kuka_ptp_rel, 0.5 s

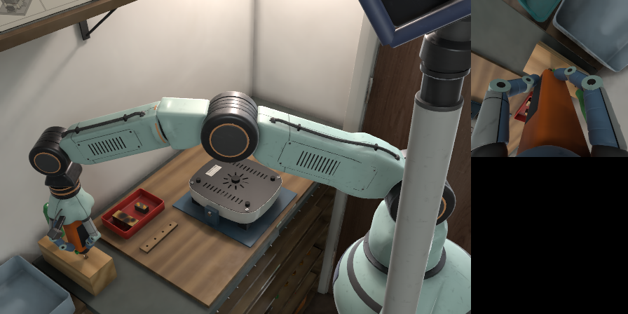R joints -32 59 43 -4 72 30, 582 362 136, 2 1 -100, 100 5 2, 37, tips 0 -26 145, 27 1 145, -12 25 144. Torso joints 299. Base. Camera -93 712 892, 45 -65 -61, -82 -57 0

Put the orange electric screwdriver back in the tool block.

PTP_REL {A1 0.00, A2 -0.09, A3 0.22, A4 -0.01, A5 -0.12, A6 0.01}
GRIP(41.5)
SET_thumb({thumb_x -1.0, thumb_y -40.0, thumb_z 23.2})
SET_index({index_x 49.8, index_y 17.0, index_z 39.4})
SET_middle({middle_x -35.9, middle_y 37.6, middle_z 36.7})
